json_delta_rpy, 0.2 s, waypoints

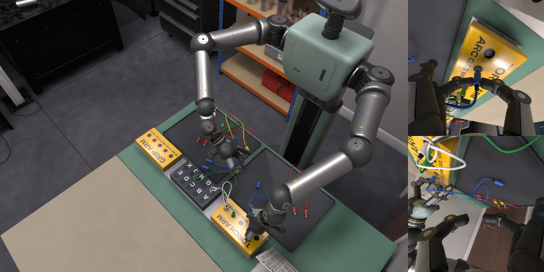R 570 50 149, -11 79 -60, -79 -43 -43, 22, tips 0 -21 129, 23 102 129, 0 19 130, -23 102 129. L 709 223 81, 7 -27 -96, 92 39 -4, 8, tips 0 15 129, 23 -77 145, 0 -10 131, -23 -84 143. Base. Camera 1116 421 1271, -39 -44 -81, -73 68 -1

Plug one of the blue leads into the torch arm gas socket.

{"right": {"position": {"x": -0.2, "y": 0.2, "z": 0.1}, "thumb": {"thumb_x": 0.0, "thumb_y": -0.2, "thumb_z": 0.1}, "index": {"index_x": 0.0, "index_y": 0.0, "index_z": 0.2}, "middle": {"middle_x": 0.0, "middle_y": 0.8, "middle_z": 0.1}, "ring": {"ring_x": 0.0, "ring_y": -0.2, "ring_z": 0.4}}, "left": {"position": {"x": 0.5, "y": -0.4, "z": -6.3}, "grip": 0.00, "thumb": {"thumb_x": 0.0, "thumb_y": -18.6, "thumb_z": -12.2}, "index": {"index_x": 0.0, "index_y": -0.8, "index_z": -0.4}, "middle": {"middle_x": 0.0, "middle_y": 28.3, "middle_z": -23.2}, "ring": {"ring_x": 0.0, "ring_y": -4.5, "ring_z": -2.8}}, "base": {"forward": -0.1, "left": 0.1, "turn_left": 0.0}}
